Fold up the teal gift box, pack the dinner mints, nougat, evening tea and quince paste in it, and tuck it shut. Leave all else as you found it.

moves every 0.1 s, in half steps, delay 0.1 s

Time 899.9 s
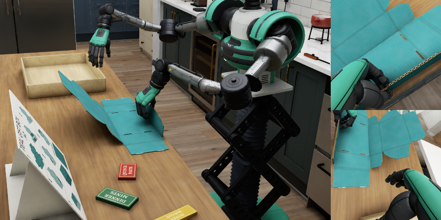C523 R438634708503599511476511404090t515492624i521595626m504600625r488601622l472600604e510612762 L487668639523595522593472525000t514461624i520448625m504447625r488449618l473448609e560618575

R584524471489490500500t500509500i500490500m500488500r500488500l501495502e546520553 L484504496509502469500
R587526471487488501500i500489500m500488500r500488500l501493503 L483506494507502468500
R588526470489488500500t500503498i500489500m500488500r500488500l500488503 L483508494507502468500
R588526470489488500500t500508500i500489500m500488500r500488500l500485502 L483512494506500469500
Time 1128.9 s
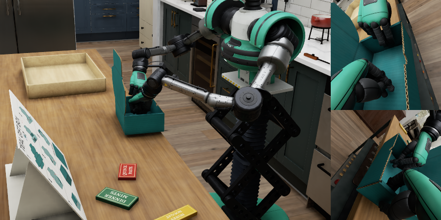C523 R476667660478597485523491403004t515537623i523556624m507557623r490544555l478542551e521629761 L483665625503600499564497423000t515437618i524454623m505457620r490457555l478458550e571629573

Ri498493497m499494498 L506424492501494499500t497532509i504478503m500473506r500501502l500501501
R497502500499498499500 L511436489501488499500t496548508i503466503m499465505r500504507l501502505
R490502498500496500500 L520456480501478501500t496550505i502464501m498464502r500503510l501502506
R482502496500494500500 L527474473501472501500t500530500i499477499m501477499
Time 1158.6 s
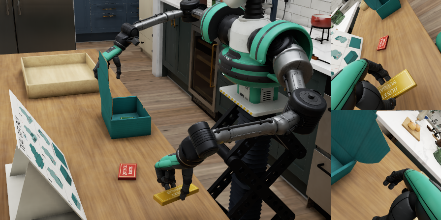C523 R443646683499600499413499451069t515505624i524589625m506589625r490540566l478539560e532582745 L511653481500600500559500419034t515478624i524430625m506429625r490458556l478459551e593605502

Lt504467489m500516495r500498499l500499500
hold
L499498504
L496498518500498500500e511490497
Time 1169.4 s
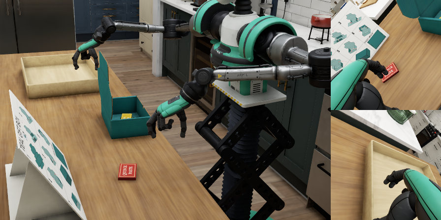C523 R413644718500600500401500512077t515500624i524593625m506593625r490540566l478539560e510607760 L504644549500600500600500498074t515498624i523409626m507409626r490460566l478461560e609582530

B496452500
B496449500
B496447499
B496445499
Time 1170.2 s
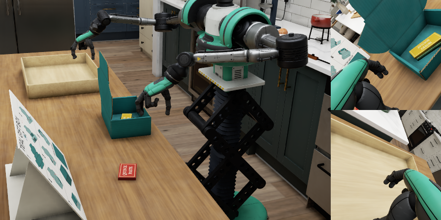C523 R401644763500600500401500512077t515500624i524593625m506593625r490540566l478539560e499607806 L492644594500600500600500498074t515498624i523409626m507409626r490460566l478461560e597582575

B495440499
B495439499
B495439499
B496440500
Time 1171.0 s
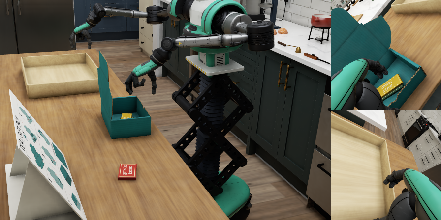C523 R389644815500600500401500513077t515500624i524593625m506593625r490540566l478539560e486607856 L479644645500600500600500498074t515498624i523409626m507409626r490460566l478461560e584582625

B496447500
B496450500
B496452499
B497455499
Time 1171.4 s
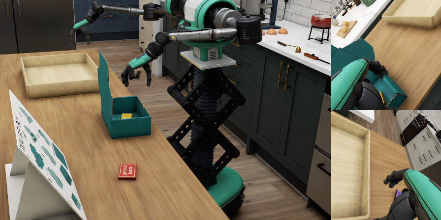C523 R384644834500600500401500513077t515500624i524593625m506593625r490540566l478539560e482607873 L474644665500600500600500498074t515498624i523409626m507409626r490460566l478461560e580582642

B497458500
B497462500
B497465499
B498469499
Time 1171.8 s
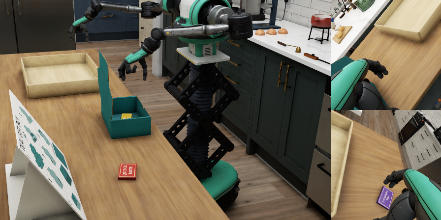C523 R379644852500600500401500513077t515500624i524593625m506593625r490540566l478539560e478607891 L469644683500600500600500497074t515498624i523409626m507409626r490460566l478461560e575582660

B498473500
B498477500
B498481500
B499485500
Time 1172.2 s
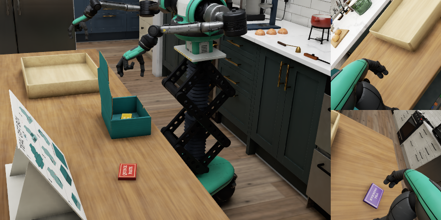C523 R376644864500600500401500513077t515500624i524593625m506593625r490540566l478539560e475607903 L466644695500600500600500497074t515498624i523409626m507409626r490460566l478461560e572582671

B499490500
B500494500
hold
hold
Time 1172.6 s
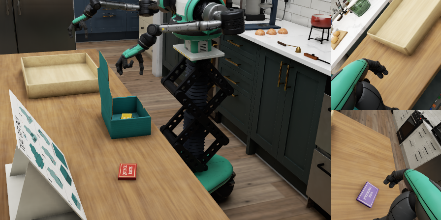C523 R375644869500600500401500513077t515500624i524593625m506593625r490540566l478539560e474607907 L465644699500600500600500497074t515498624i523409626m507409626r490460566l478461560e571582676

hold
hold
hold
hold
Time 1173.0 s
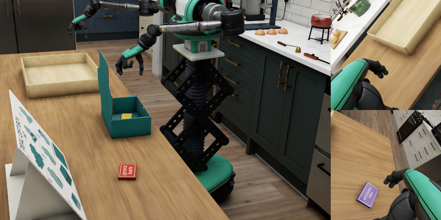C523 R375644869500600500401500513077t515500624i524593625m506593625r490540566l478539560e474607908 L465644699500600500600500497074t515498624i523409626m507409626r490460566l478461560e571582676

hold
hold
R492510500t500496500i500504500m500504500
R480524503t500493500i500507500m500507500
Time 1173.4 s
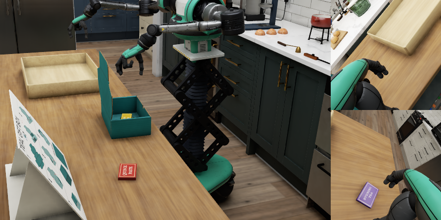C523 R375644869500600500401500513078t515500624i524593625m506593625r490540566l478539560e474607907 L465644699500600500600500497074t515498624i523409626m507409626r490460566l478461560e571582676

R469540505
R460554505i500502500
R460564505
R466568502
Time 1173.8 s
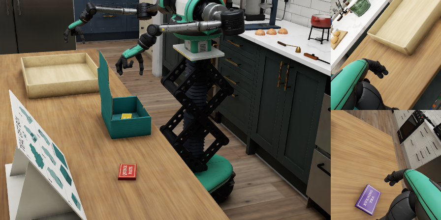C523 R367656870501600500401501513091t515493624i524600625m506600625r490540566l478539560e469613901 L465644699500600500600500497074t515498624i523409626m507409626r490460566l478461560e571582676

R479568501
R493568501
R499558501
R499542501
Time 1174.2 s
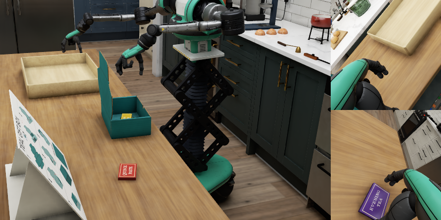C523 R364670870500600500401500513091t515493624i524600625m506600625r490540566l478539560e468618897 L465644699500600500600500497074t515498624i523409626m507409626r490460566l478461560e571582676

R500526500500498500500
R501514501
R501506501
hold
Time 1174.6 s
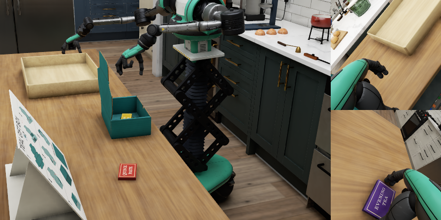C523 R364673870500600500401500512091t515493624i524600625m506600625r490540566l478539560e469619896 L465644699500600500600500497074t515498624i523409626m507409626r490460566l478461560e571582676

hold
R500500500
R500496500t500503500i500498500m500496501
Rt500505500i500495500m500494500
R500496500t500505500m500495500
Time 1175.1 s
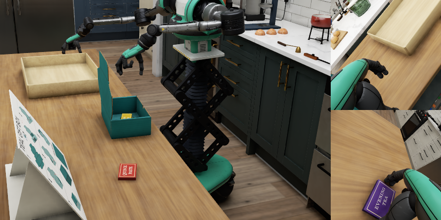C523 R364673870500600500401500512085t515496624i524597626m506596625r490540566l478539560e468619896 L465644699500600500600500497074t515498624i523409626m507409626r490460566l478461560e571582676

Rt500505500i500496500m500495500
Rt500505500i500496500m500495500
Rt500505500i500496500m500495500
Rt500505500i500496500m500495500
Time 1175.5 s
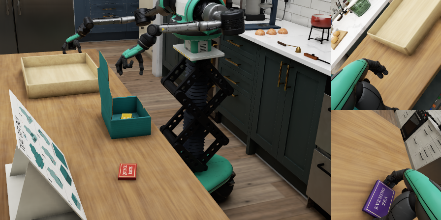C523 R364673870500600500401500512074t515502624i524592626m506591625r490540566l478539560e468619896 L465644699500600500600500497074t515498624i523409626m507409626r490460566l478461560e571582676

Rt499500500i500496500m501500500
Rt500501500i499500500m500499500
Rt500515500i499495500m500494499r500500499l501500499
Rt502529498i499489500m500487498r500500497l501500497
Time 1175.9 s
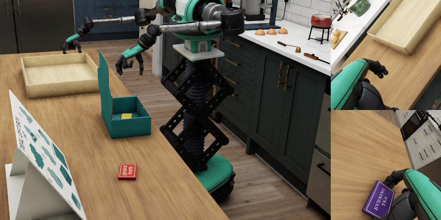C523 R364673870500600500401500512071t515504624i523590625m506590625r490540566l479539559e468619896 L465644699500600500600500497074t515498624i523409626m507409626r490460566l478461560e571582676

Rt502537495i499482500m500482498
Rm500482498r500500497l501500497
Rt502536494i499481499m499480497r500500497l501501497
hold
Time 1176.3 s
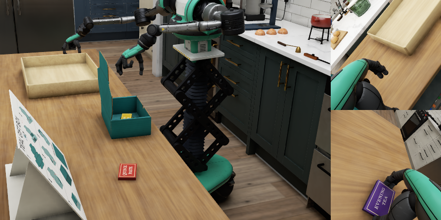C523 R364673870500600500401500512068t515506625i523589626m506589625r490540562l479539555e468619896 L465644699500600500600500497074t515498624i523409626m507409626r490460566l478461560e571582676

Rr500500497l500500498
Rl500500498
R501496501r500501497l500500498
R501482501
R500466500
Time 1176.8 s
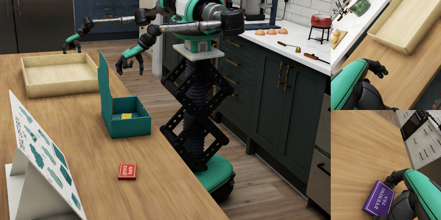C523 R364672870500600500401500512067t516506625i523589626m506588625r490540558l479540553e468618896 L465644699500600500600500497074t515498624i523409626m507409626r490460566l478461560e571582676

R500442500r500501499l500501499
R500424500
R500424500
R500438500r499501499l500501499
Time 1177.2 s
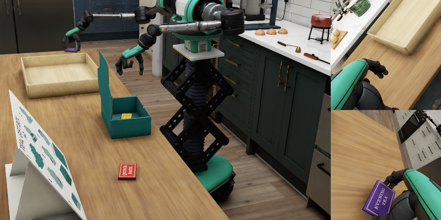C523 R364659870500600500401500512067t516506625i523589626m506588625r490541557l479541552e468614898 L465644699500600500600500497074t515498624i523409626m507409626r490460566l478461560e571582676

R501464499
R500488500
hold
hold
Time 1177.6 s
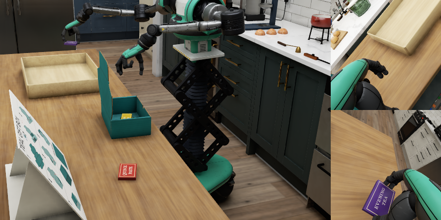C523 R364653870500600500401500512067t516506625i523589626m506588625r490542556l478542551e467613899 L465644699500600500600500497074t515498624i523409626m507409626r490460566l478461560e571582676

R509492486
R523482469500496500500e506490511
R537470449500492500500
R547460434500490500500
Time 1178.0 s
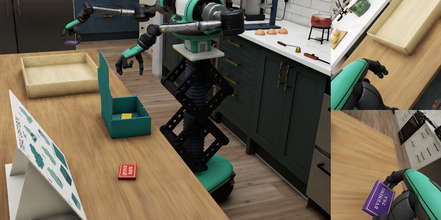C523 R367650866500600500401500510067t516506625i523589626m506588625r490542556l478542551e468611901 L465644699500600500600500497074t515498624i523409626m507409626r490460566l478461560e571582676

R553462423500490500500
R555466419500488500500
R557478416499488499500
R560490413499488499500
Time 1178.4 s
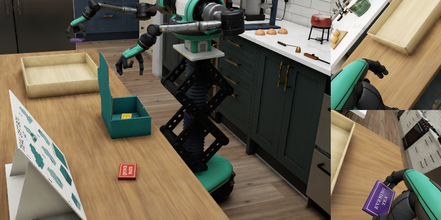C523 R379643849499600501400499502067t516506625i523589626m506588625r490542556l478542551e469612901 L465644699500600500600500497074t515498624i523409626m507409626r490460566l478461560e571582676

R562498411499488499500t501536494r500501500
R560498413500488497500
R560498413500486497500e486514477
R560498413500486500500e485512476
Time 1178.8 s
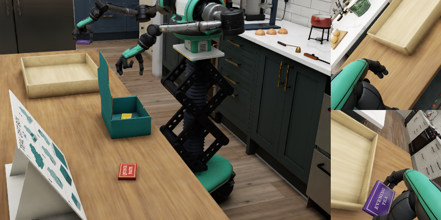C523 R392642831500600500400500493067t515506625i523589626m506588625r490543556l478542551e467615897 L465644699500600500600500497074t515498624i523409626m507409626r490460566l478461560e571582676

R562498411500488500500
R562498411499488499500
R560500413499488499500
R560498413500488500500
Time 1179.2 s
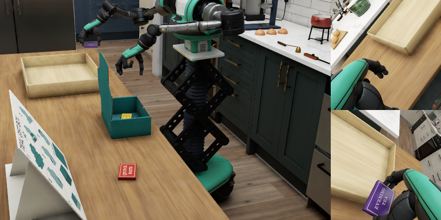C523 R406642812500600500401500484067t515506625i523589626m506588625r490543556l478542551e464620889 L465644699500600500600500497074t515498624i523409626m507409626r490460566l478461560e571582676

R560498413500486500500
R560498413499486499500
R562498414499488499500
R557498419500488500500
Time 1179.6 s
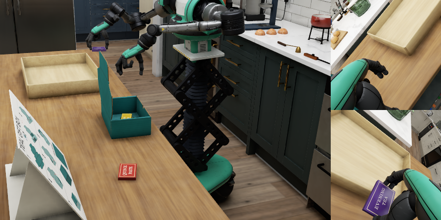C523 R419641793500600500403500474067t515506625i523589626m506588625r490543556l478542551e459625876 L465644699500600500600500497074t515498624i523409626m507409626r490460566l478461560e571582676

R544498437500490500500e485506450
R530500456500494500500
R516500479
hold
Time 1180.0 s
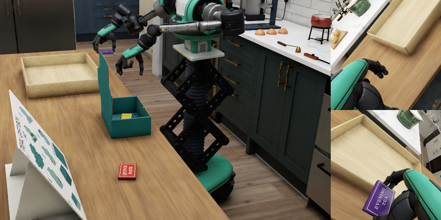C523 R428641781500600500405500469067t515506625i523589626m506588625r490543556l478542551e457626868 L465644699500600500600500497074t515498624i523409626m507409626r490460566l478461560e571582676

R499500501499500499500
R499500501
hold
B500502500
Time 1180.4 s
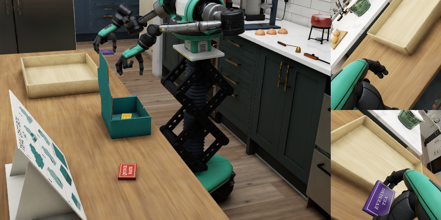C523 R428641781500600500405500469067t515506625i523589626m506588625r490543556l478542551e457626868 L465644699500600500600500497074t515498624i523409626m507409626r490460566l478461560e571582676

B500507500
B500512500
B499517500
B499522500
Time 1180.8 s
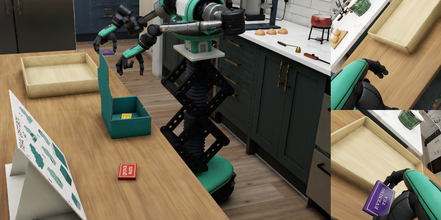C523 R429641779500600499405500469067t515506625i523589626m506588625r490543556l478542551e458626865 L466644697500600500600500497074t515498624i523409626m507409626r490460566l478461560e571582674

B499527499
B500532499
B499536500
B499539500
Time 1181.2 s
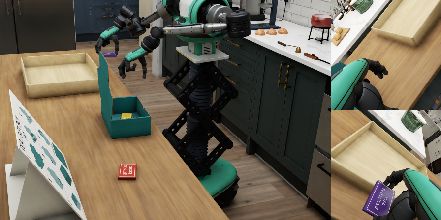C523 R433641766500600499405500469067t515506625i523589626m506588625r490543556l478542551e464626851 L470644684500600500600500497074t515498624i523409626m507409626r490460566l478461560e577582659

B499543499
B499547499
B499550499
B499552499
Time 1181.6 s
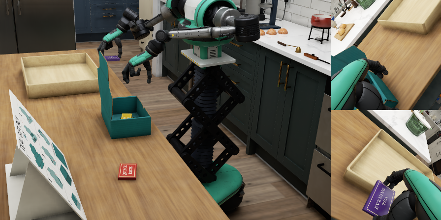C523 R440641748500600500405500469067t515506625i523589626m506588625r490543556l478542551e470626832 L477644666500600500600500497074t515498624i523409626m507409626r490460566l478461560e583582640

B499555500
B498557500
B498558499
B499558499
